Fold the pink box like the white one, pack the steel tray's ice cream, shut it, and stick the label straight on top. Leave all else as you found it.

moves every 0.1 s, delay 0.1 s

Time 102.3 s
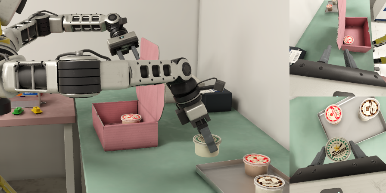C515 R539605531542590504510500400073e464548479 L489578663536562430407527477041e397546702

R451491518500497501500
R451492518500497500500
R451492518500498500500
R452492520500498501500
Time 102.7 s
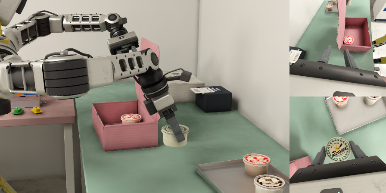C515 R519601538542590505514500401073e459547474 L489578663536562430407527477041e397546702

R458493524500498501500
R465495529500498501500e510487511
R475497536500497500500
R483499541
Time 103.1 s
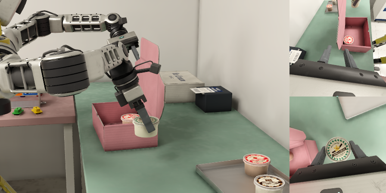C515 R500598548542591507516500401073e459544475 L489578663536562430407527477041e397546702

R490500547500498501500
R495501550501498501500
R497501551501498500500e523487549
R497501550500498500500
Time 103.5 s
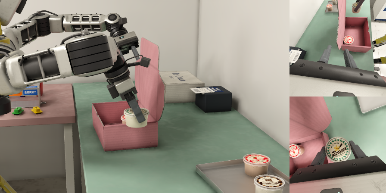C515 R495597568541591508519500402073e471538492 L489578663536562430407527477041e397546702

R497500551500498500500
R497501551501498500500
R497501551501498500500
R497501547500498500500
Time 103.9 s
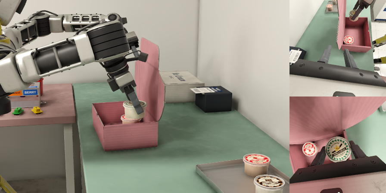C515 R494598590541591509522500402073e478535515 L489578663536562430407527477041e397546702

R498500529
R499500510
hold
hold
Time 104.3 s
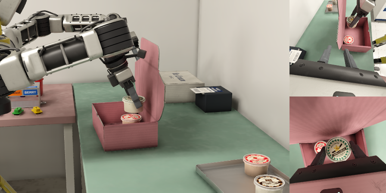C515 R493598603541591509523499403073e479535528 L489578663536562430407527477041e397546702

hold
hold
R500499499
R500499499
hold
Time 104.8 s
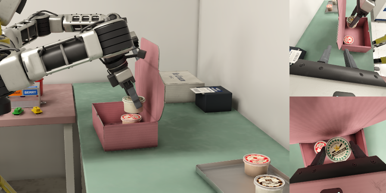C515 R493598603541591510523500403073e479535528 L489578663536562430407527477041e397546702

R500500499
hold
hold
hold
R502520501
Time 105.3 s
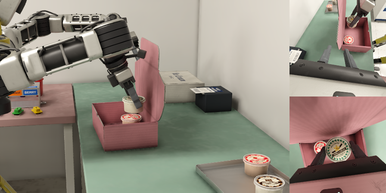C515 R493598603541591510523500403073e479535527 L489578663536562430407527477041e397546702

R503540502e505517506
R502547501e505519508
R501540500
R500529500
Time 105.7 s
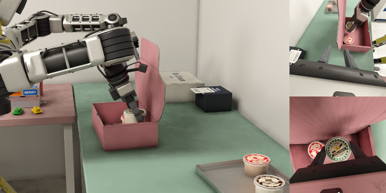C515 R494612603541591509523499403073e481541530 L489578663536562430407527477041e397546702

R500519500501499500509
R500509500
R500503500500500500500
hold
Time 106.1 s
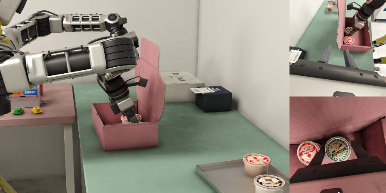C515 R494621603541591510524500403082e482546531 L489578663536562430407527477041e397546702

R500496500
R498477499
R497457498
R497453493
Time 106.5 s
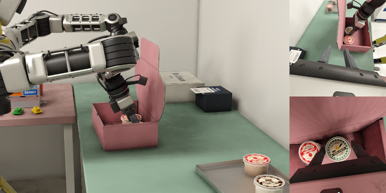C515 R494617603541591510524500403082e481544530 L489578663536562430407527477041e397546702

R498460485500501500500
R500473472500502500500
R502484460500503500500
R503493451499504500500
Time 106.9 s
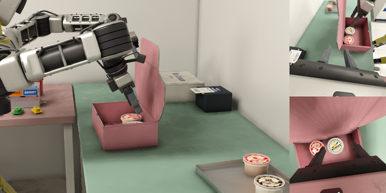C515 R493600597541590510523500403082e479535521 L489578663536562430407527477041e397546702

R504497447499504500500
R504499446500504500500e483505447
R504499446500504500500e478506447
R505498446500504500500e474510449
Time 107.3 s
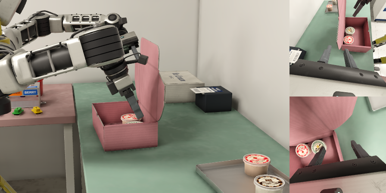C515 R494598574542590508517500401082e474536499 L489578663536562430407527477041e397546702

R506499448499504501503e472514451
R513500453499504501500e474514462
R521502461499505500500
R534503473500506500500
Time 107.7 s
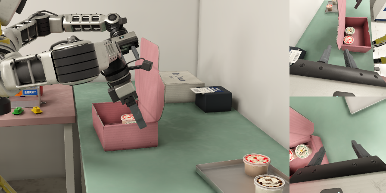C515 R498597552542591505512500401085e462542479 L489578663536562430407527477041e397546702

R544505482500506500500
R550505487499506500500
R552505489499507500500
R553505491500507499500
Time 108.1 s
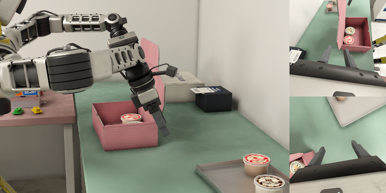C515 R515599543542591501503500400085e461545477 L489578663536562430407527477041e397546702

R553505491500506499500e516498520
R553506491500506499500e517498523
R554506491500507499500e519501527
R554506491500507499500e520504531
